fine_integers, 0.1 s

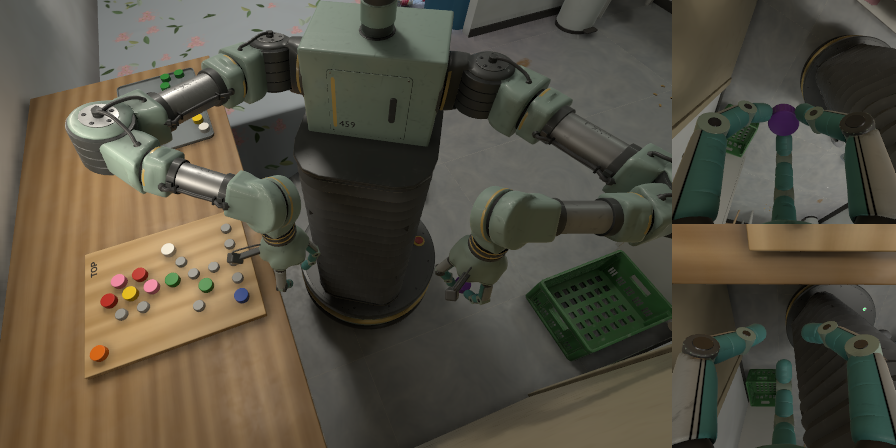R 406 -102 877, 0 0 -100, -100 -6 0, 41, tips 0 -29 146, 25 14 147, -24 14 147. L 368 240 889, 0 0 -100, 4 -100 0, 27, tips 0 21 146, 19 -11 146, -19 -11 146. Base. Camera 694 87 1574, -51 -15 -85, -23 97 -4
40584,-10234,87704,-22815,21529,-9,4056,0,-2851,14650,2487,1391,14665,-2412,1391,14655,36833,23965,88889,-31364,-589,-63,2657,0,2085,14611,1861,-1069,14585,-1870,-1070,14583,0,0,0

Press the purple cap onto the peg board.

40664,-9968,87706,-22855,21559,-43,4072,0,-2810,14655,2440,1364,14633,-2402,1371,14632,36903,24237,88787,-31406,-607,-54,1103,0,1456,14379,1045,-597,14196,-1150,-661,14275,-183,-591,-155
